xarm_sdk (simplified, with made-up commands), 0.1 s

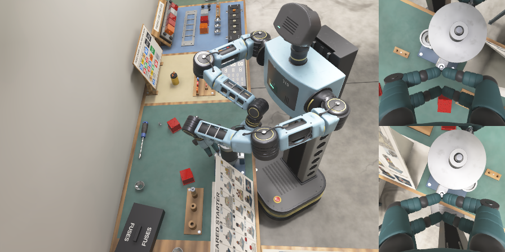R 325 38 954, 31 -3 -95, -9 -100 0, 1, tips 19 -9 110, 19 9 110, -19 7 109, -19 -7 109. L 452 -16 954, -31 2 -95, 10 99 -1, 1, tips 19 8 109, 19 -9 110, -19 -7 109, -19 7 109. Base. Camera 696 677 2124, -14 -59 -80, -89 42 -16
right.set_servo_cartesian([324.6, 37.7, 954.3, -179.8, -18.1, -5.5])
right.set_gripper_position(11)
right.move_thumb(18.6, -8.7, 110.3)
right.move_index(18.6, 9.0, 110.1)
right.move_middle(-18.6, 6.9, 109.4)
right.move_ring(-18.6, -6.8, 109.4)
left.set_servo_cartesian([451.6, -15.9, 954.2, -179.1, -18.1, 174.0])
left.set_gripper_position(7)
left.move_thumb(18.6, 7.8, 109.1)
left.move_index(18.6, -9.3, 110.1)
left.move_middle(-18.6, -6.9, 109.0)
left.move_ring(-18.6, 7.0, 109.0)
base.move(0.0, 0.0, 0.0)

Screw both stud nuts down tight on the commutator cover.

right.set_servo_cartesian([328.9, 48.0, 953.9, -179.8, -18.1, -41.4])
right.set_gripper_position(0)
right.move_thumb(18.6, -4.7, 106.3)
right.move_index(18.6, 3.0, 105.1)
right.move_middle(-18.6, 1.9, 105.4)
right.move_ring(-18.6, -1.8, 105.4)
left.set_servo_cartesian([445.6, -27.3, 953.6, -179.3, -17.7, 137.5])
left.set_gripper_position(0)
left.move_thumb(18.6, 4.8, 106.1)
left.move_index(18.6, -2.3, 104.1)
left.move_middle(-18.6, -1.9, 105.0)
left.move_ring(-18.6, 3.0, 105.0)
